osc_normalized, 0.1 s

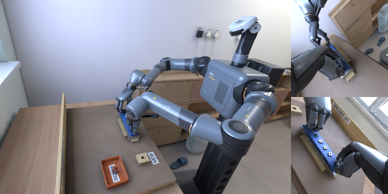R 596 -150 102, 0 0 -100, 84 54 0, 22, tips 16 28 123, 25 66 124, 6 66 124, -13 42 57. L 564 36 100, -1 1 -100, 2 100 1, 20, tips 18 -28 123, 25 -65 125, 6 -64 124, -13 -42 57. Base. Camera 711 678 637, -25 -85 -46, -97 22 12

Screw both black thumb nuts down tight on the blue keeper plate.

[0.004, 0.000, 0.001, 0.011, -0.002, -0.342, 0.86, 0.000, 0.000, 0.000, 0.000, 0.000, 0.000, 0.000, 0.000, 0.000, 0.000, 0.000, 0.000, 0.007, 0.003, -0.005, -0.003, -0.003, -0.343, 0.89, 0.000, 0.000, 0.000, 0.000, 0.000, 0.000, 0.000, 0.000, 0.000, 0.000, 0.000, 0.000, 0.000, 0.000, 0.000]
